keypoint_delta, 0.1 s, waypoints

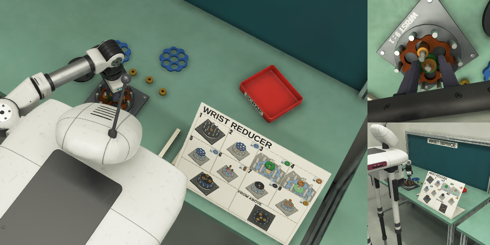R -105 1721 1035, 0 100 0, -49 0 87, 34. Base. Camera 1791, 7 88 48, 100 -7 0

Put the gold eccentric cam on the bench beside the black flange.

R500499500484500530517500470 B501500500
